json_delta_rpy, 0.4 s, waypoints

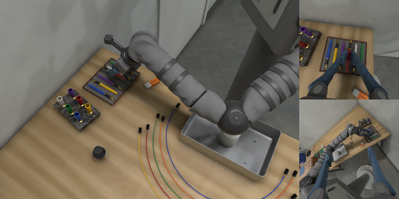R 347 -69 438, 46 58 -67, 46 -80 -38, 124. L 656 0 59, 39 -41 -82, -74 -67 -2, 10. Camera 666 651 836, -12 -53 -84, -97 23 0

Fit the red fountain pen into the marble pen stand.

{"right": {"position": {"x": -0.1, "y": -0.1, "z": 0.0}}, "left": {"position": {"x": 16.6, "y": 12.5, "z": 48.0}, "rotation": {"roll": 19.4, "pitch": -10.2, "yaw": -15.6}, "grip": 0.06}}
